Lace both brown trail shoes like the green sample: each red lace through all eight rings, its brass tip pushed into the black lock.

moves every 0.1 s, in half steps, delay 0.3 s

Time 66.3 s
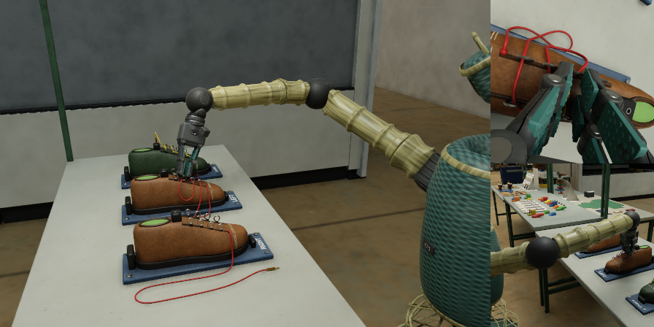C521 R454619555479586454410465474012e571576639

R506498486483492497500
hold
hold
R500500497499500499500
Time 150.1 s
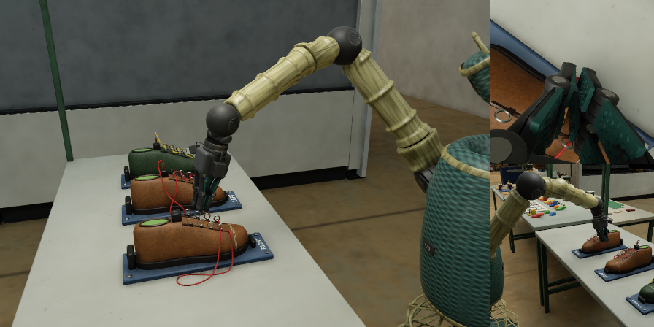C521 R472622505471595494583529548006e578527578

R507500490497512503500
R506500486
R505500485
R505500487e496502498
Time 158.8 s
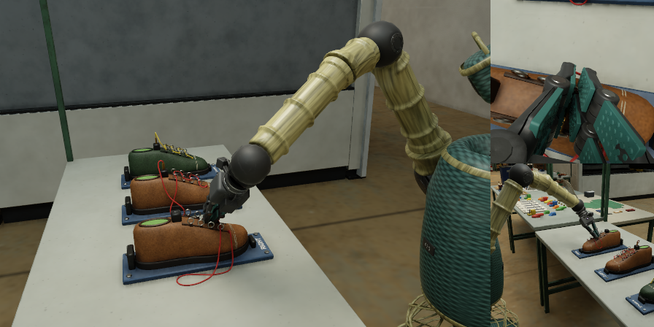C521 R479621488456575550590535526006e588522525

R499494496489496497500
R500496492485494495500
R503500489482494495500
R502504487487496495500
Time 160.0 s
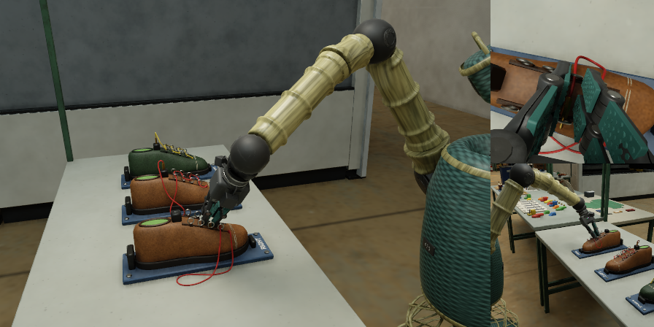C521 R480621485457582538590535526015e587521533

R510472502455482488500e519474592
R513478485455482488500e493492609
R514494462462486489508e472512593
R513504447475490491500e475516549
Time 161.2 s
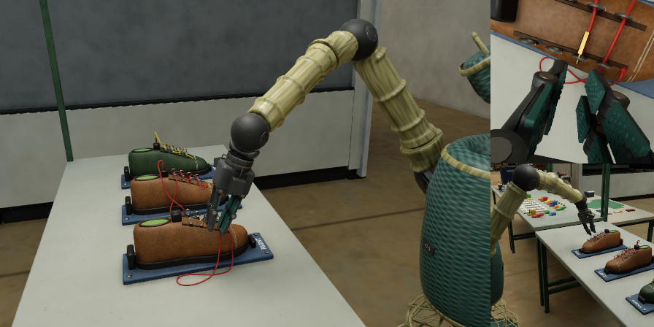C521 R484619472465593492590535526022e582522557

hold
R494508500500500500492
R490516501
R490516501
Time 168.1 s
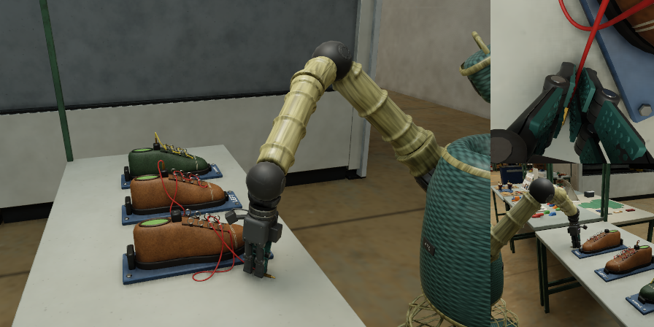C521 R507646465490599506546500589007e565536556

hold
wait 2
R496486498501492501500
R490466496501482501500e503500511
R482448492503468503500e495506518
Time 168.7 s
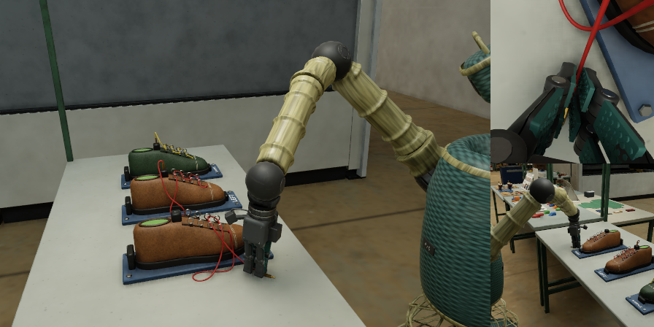C521 R507647465490599505546500589006e565537557

R472442491504456502500
R462442489504452502500
R456444489504450502500
R452448493504450502500e478524512
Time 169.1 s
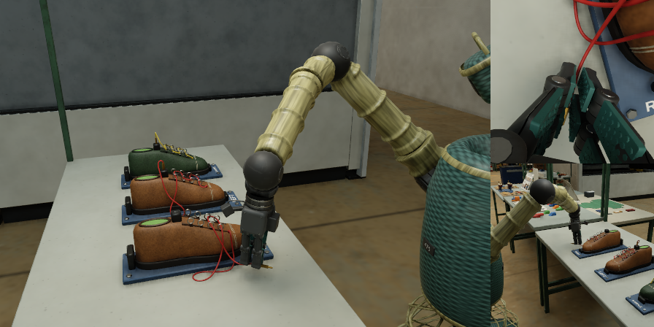C521 R504638464488599505529499596006e564537559

R449452493503450503500e474528514
R446460496503450503500
R449464499503450503500
R452472502501448504500
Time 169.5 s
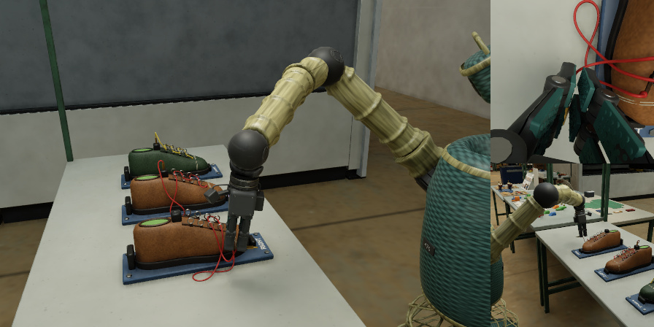C521 R494626462486599503491496599006e561541562

R456480506501448504500e477532519
R466488508501456504500
R479496507500466503500
R490498504500482503500
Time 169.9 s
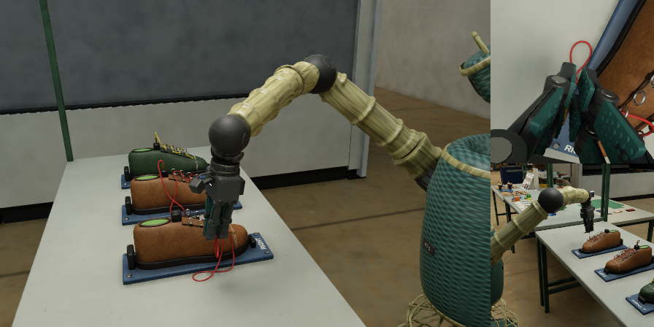C521 R483619462483599498453494588006e556546564

hold
R501500499500500500500
R501500499
hold
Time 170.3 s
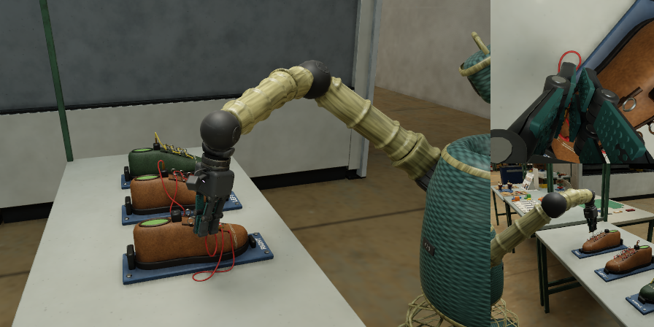C521 R479618463482598495436492577006e553551567

hold
hold
R494500497504482502500
R487502493510462504500
R488504490513450507500e486518494
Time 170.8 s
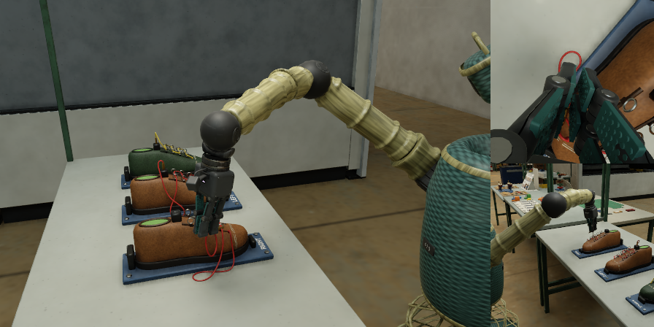C521 R479618463482598495436492577006e553551567

R490504490512442510500e487520501
R493502496511440512500e493514510
R499502499511440512500e495510518
R504502499510440513500
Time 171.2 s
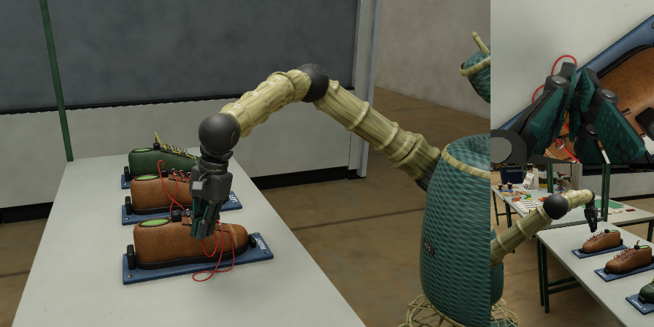C521 R477618462480598497420486558006e551553566

R508504503507442513500
R511502506505446514500e498512544
R513502507502452514500e497516547
R511502506501462510500
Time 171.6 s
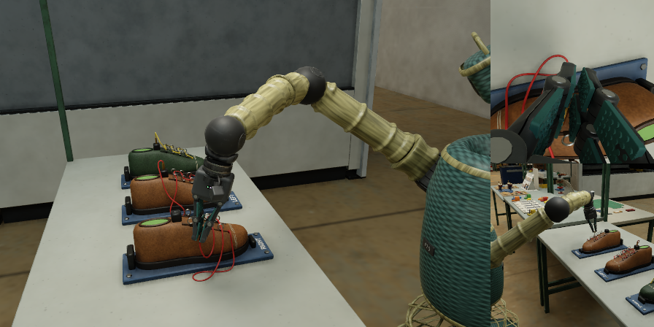C521 R476619461473596493404473509006e550556569

R508500506500474506500
R501498510500486503500
R497500514
R495500515
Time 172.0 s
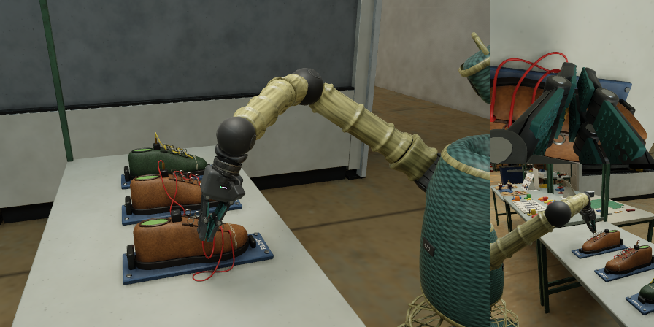C521 R479619463468593485409465477006e550558578

R498498513
R498498507
R500500500
hold
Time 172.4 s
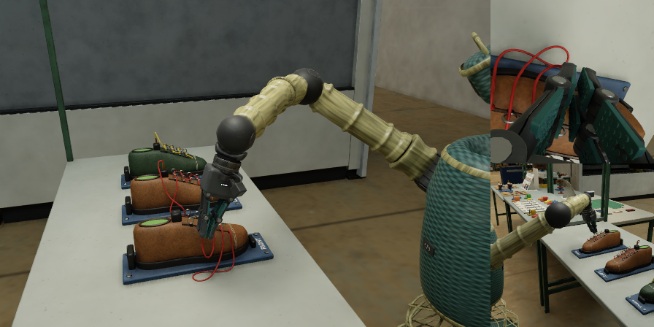C521 R478619466468593484410464473006e550559582

hold
R500498500
R500496503
R498498516501498499500
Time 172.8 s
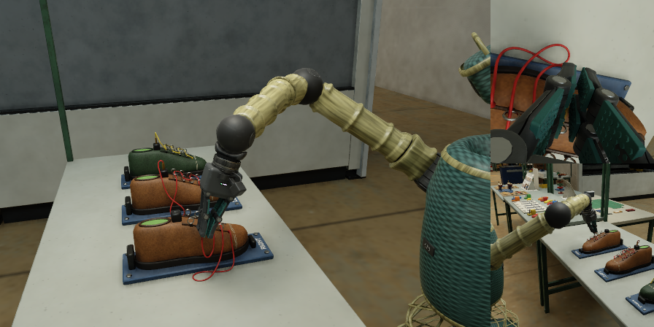C521 R478619466468593484410464474006e550559583

R495500527503496500500e500508520
R495500524503494500500
R497502514503494500500
hold
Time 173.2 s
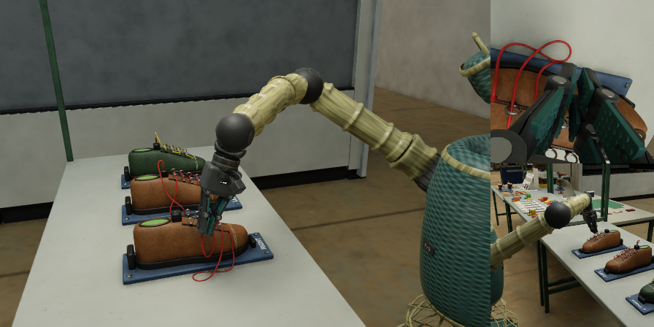C521 R478619469468593484411465472006e551559584

R499500501500500500506
R499500501500500500500
R500500503
hold
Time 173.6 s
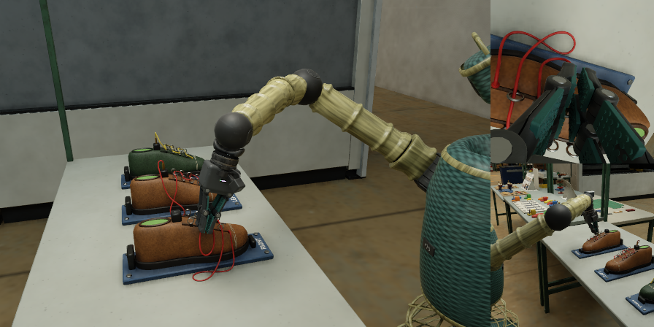C521 R477619471468594485412465469006e551560586

R501498504
R506486503
R510474502499500499504
R510470507489498497500
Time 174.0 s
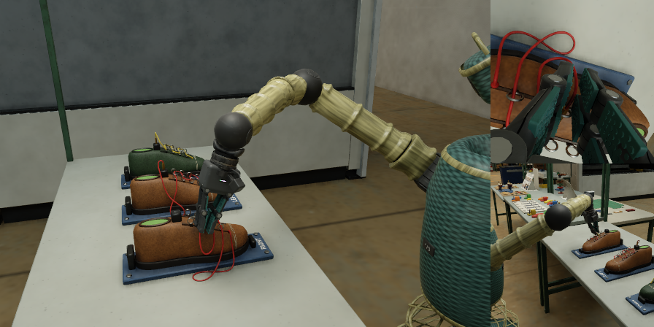C521 R477619471468594484412465469012e551560587

R505478514479494492500
R500488520471492489500e493550571
R500490520464490488500
R498494521462488489500
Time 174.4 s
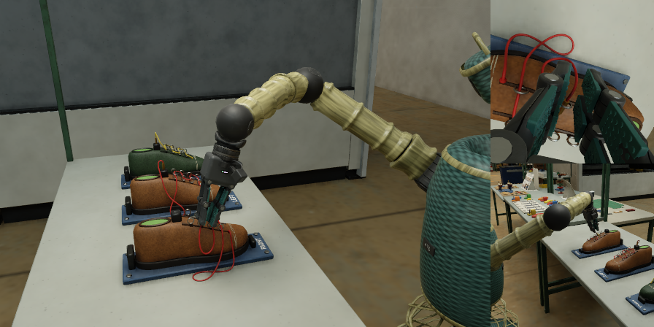C521 R479614472470593479411465470016e552559589

R495498521462488489500
R494506520461488488500
R491512517464490488500e490588556
R493514513472492491500
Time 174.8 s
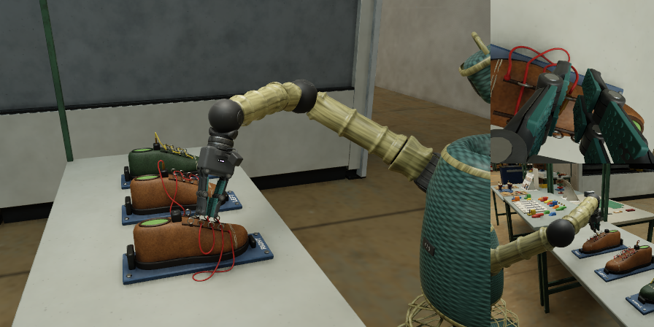C521 R479612477481586453411465472016e550571605

R494514508482494495500
R497508503
hold
hold
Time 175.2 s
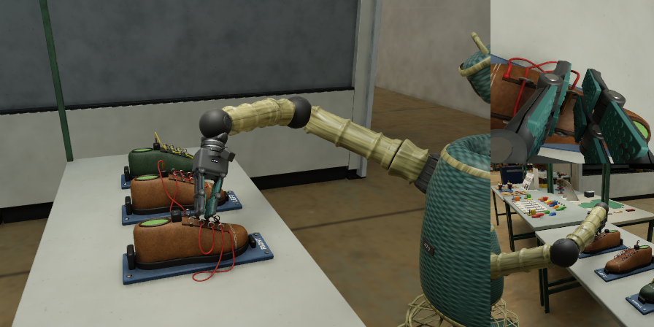C521 R477615480491574433410465474016e549588617

hold
R500500497
R499504496
R496512496
R496516496497500500500
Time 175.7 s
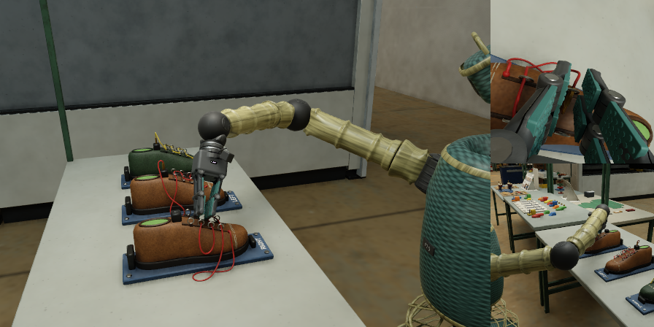C521 R477616481491572432410465474016e549590618

R496512496
R497506497500500500500
hold
hold
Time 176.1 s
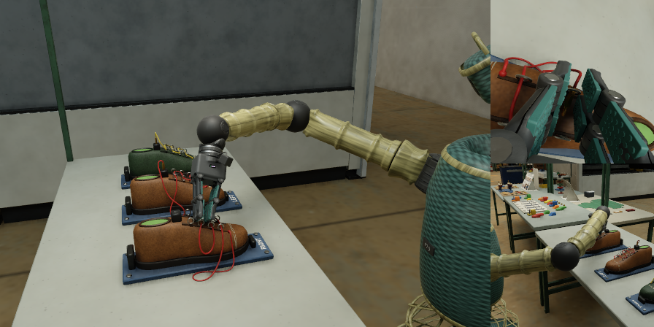C521 R476618480491572431410465474016e548592618

R499502499500500500484
hold
R501502499
hold
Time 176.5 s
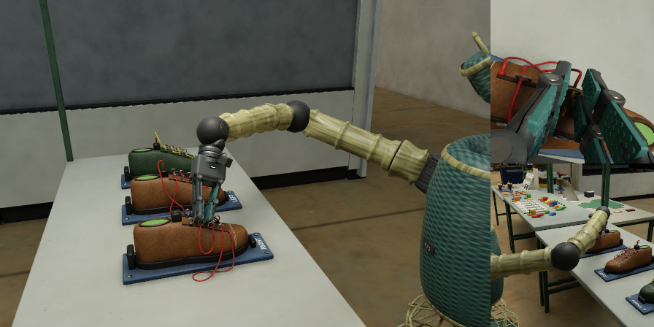C521 R476618480491572431410465474015e548592618

R501500499503500500500
R498496504514504503500
R497492511525510506500
R498494510530512508500e509442475
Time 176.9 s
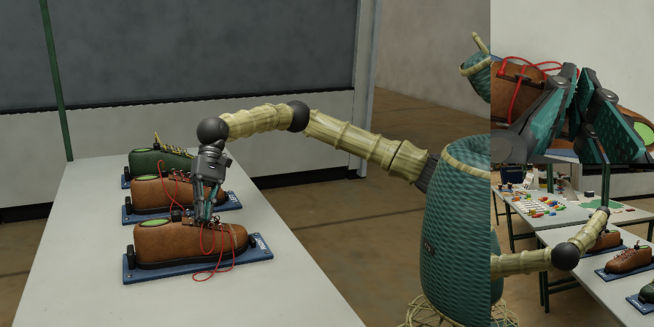C521 R475618480491572431410465474006e548592618

R496502510528512509500
R494508508520508506500
R498502504
R499500501
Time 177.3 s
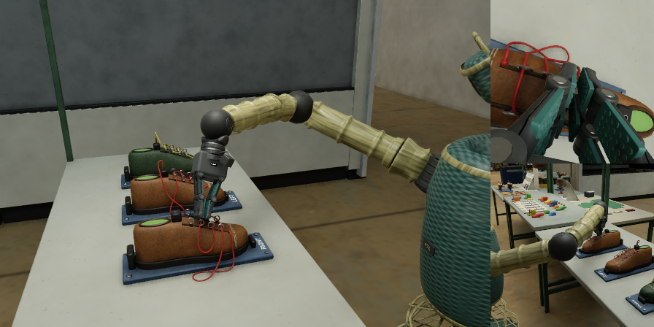C521 R475618482483582446410465474006e549583614

R499500501500500500510
R499500501500500500506
R500500503
R501500499
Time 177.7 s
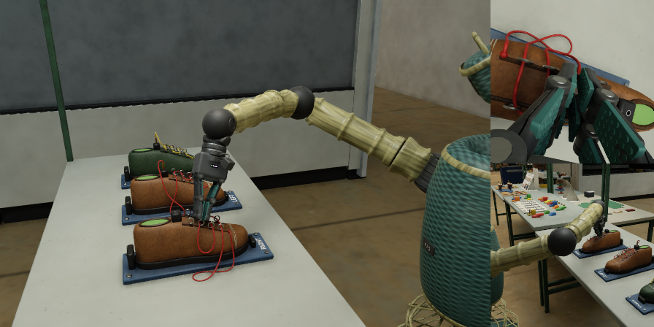C521 R474618482480585451410465474006e550578611

R500500497499498499500
R502498493489496497500
R504498490479492495500
R506500489476490492500
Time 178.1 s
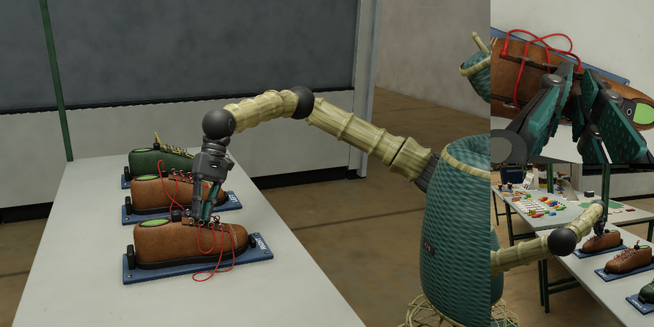C521 R474619483481585451410465474012e550578612

R505502485478492494500
R503500489486496497500
hold
hold
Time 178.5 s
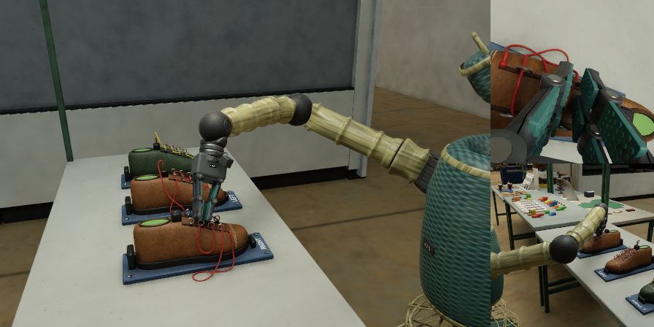C521 R475618481487578438410465474012e549585615

hold
R500500500
R501500501
hold
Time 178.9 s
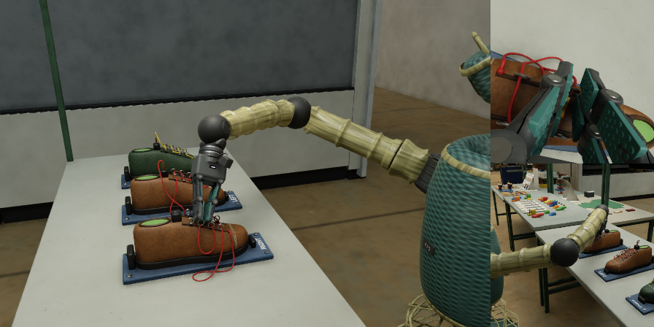C521 R475618480489575435410465475012e548588616

hold
hold
R502500496499498501500
R502500496499498501488
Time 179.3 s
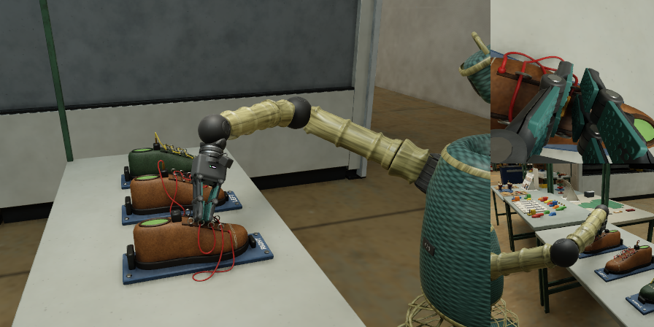C521 R475618480489575435410465475012e548588616

hold
R500500497
hold
R500500500
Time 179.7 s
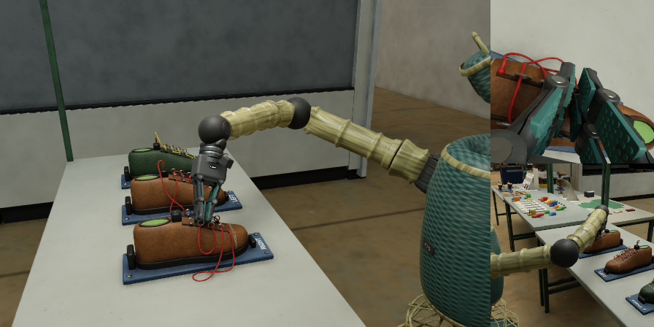C521 R475618480489575435410464474007e548588616

R499498501504502502500
R497494506510504502500e500482489
R497496508514504503500
R495502513514504503500
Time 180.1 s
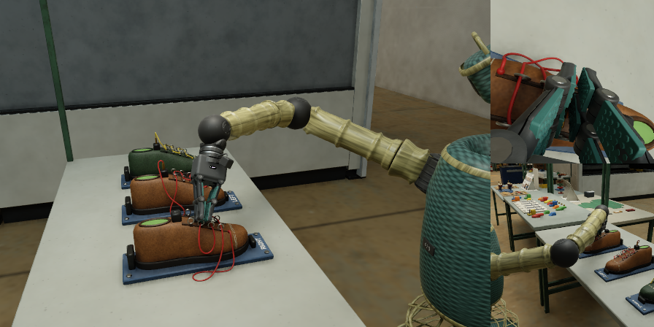C521 R475618480489575435410464474006e548588616

R496504510511504503500
R494504514507504502500
R494506514
R494506514504504502510
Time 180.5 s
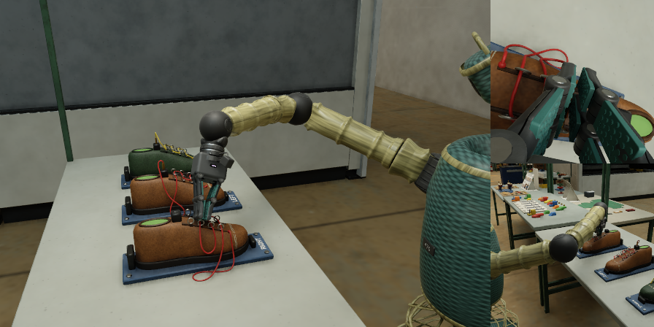C521 R475618480485580442411464473006e549584614

R494506514504504502508
hold
R500500503503500500500
R503496494507502502500
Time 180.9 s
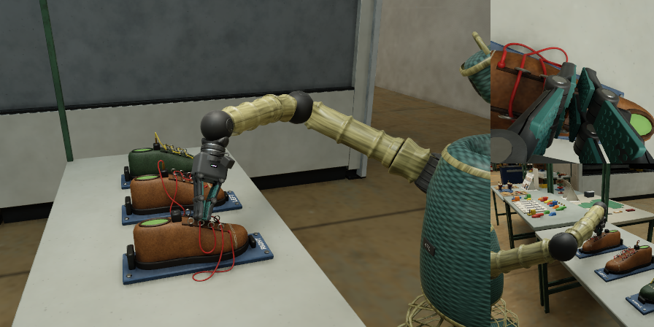C521 R475618481484580443411464474010e549583614

R507484496528510506500e507440461
R511472500549518514500e517396431
R505476517551520515500e523402437
R492490538539516512508
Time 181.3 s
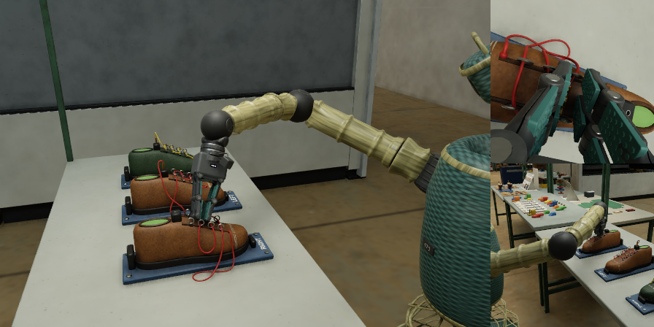C521 R474618483482583448410464474014e550581614

R482500556525512506500
R485500553517508503500
R488502542514504503500e507494507
R487508527508502503500
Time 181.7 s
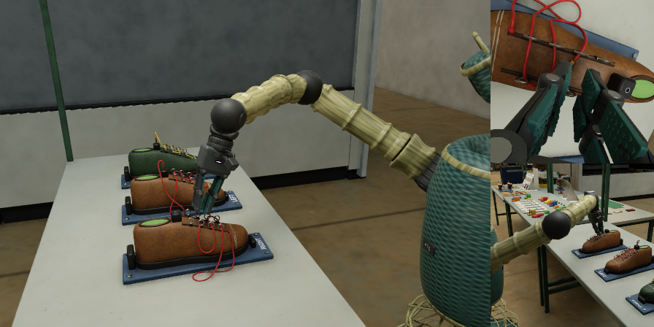C521 R474615488469593479410464474020e554563603

R488514511504502502500
R494508500
R502502496
R501502499
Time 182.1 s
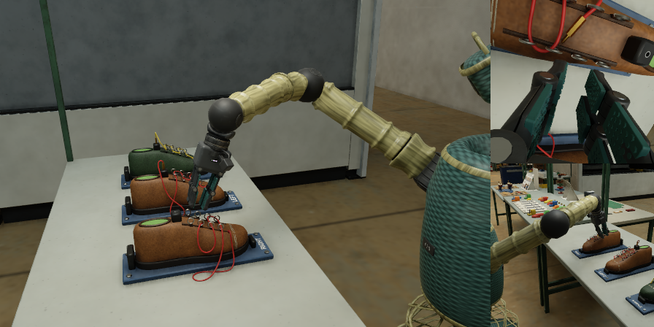C521 R470616497466593488410464474022e556561604

hold
R500498500
hold
R501498499
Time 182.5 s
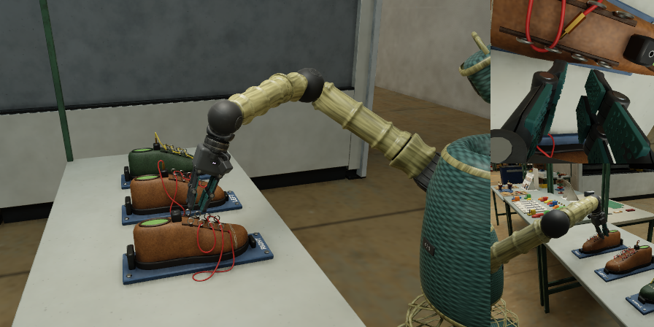C521 R470617496466593488410464474022e555561604

hold
R502498496
hold
hold
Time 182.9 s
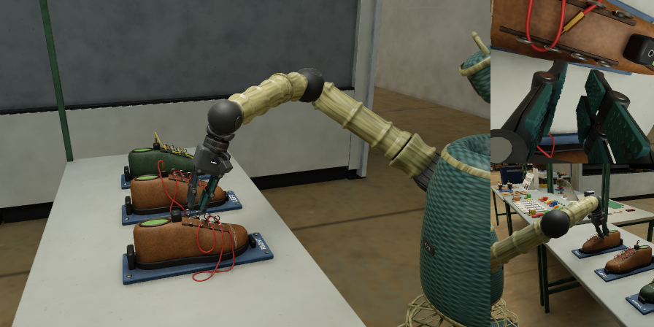C521 R470617496466593488410464474022e556561604

hold
R500500500500500500497
hold
hold
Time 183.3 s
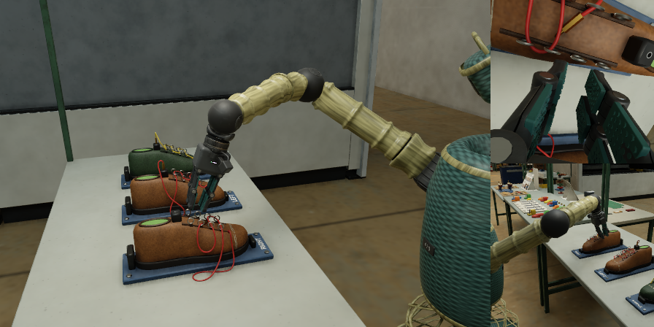C521 R470617496466593488410464474022e556561603

R503492503
R507480507
R510472507
R510472504
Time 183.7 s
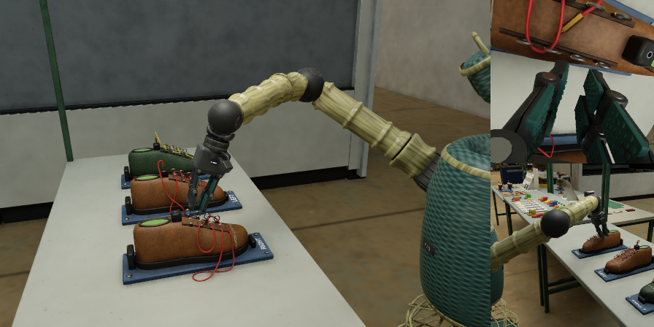C521 R470617496466593488410464474019e556561603

R512484489
R514498468e493496479
R515506452497498497500e486504477
R517508451492496497500e488510487
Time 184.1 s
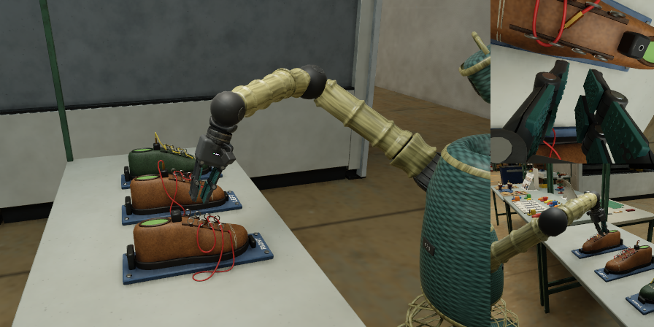C521 R472611497466593488410464474019e558559604

R518508458479492495500
R518506466466488491500
R512506475461484488500
R510508479458482488500e482578556
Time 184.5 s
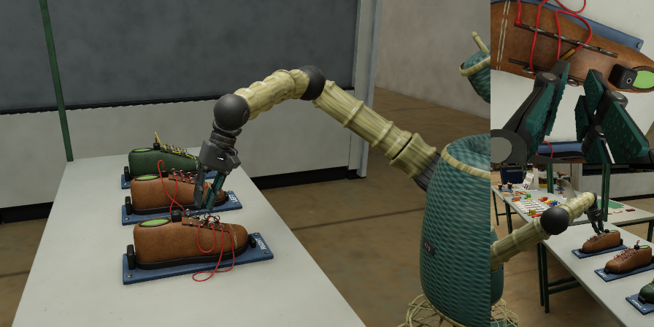C521 R476612487468593483410464474019e556559601

R509508486458484488500e483588558
R506510494458484488500
R501512499462486489500
R497514500470488492500
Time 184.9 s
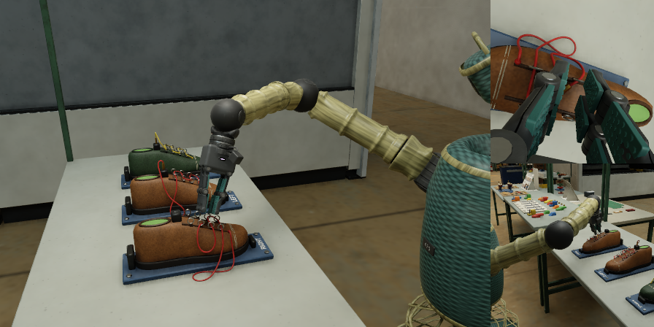C521 R479614482479586454410465474019e553571610

R499510501480492494500
hold
hold
hold
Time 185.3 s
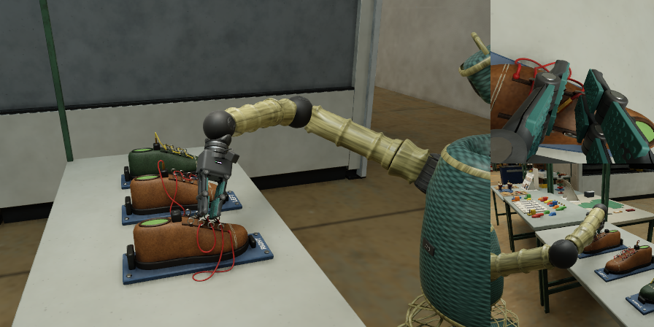C521 R479616481491573433410465474019e550588619

hold
hold
R500500497
R500502497
hold
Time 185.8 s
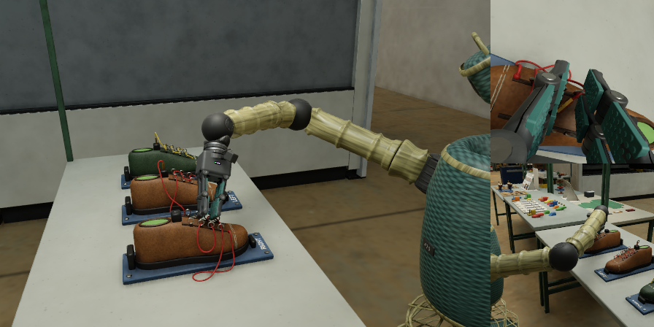C521 R479616482492572431410465474019e550591620

hold
hold
R499504496506502503500
R499508493510504504500
R497510491
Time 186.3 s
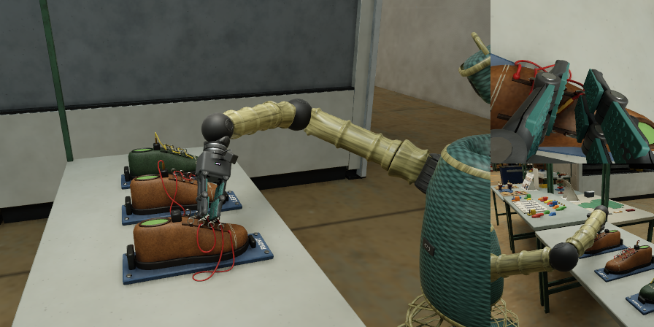C521 R479617481492572431410465474019e550591620

R496510496
R496510498
R499504499500500500481
hold
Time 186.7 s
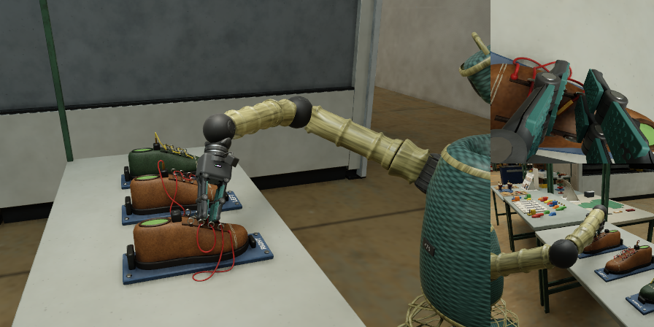C521 R479618480489575434410464474019e550588618

hold
hold
R496506498504502502500
R487496495515506505500
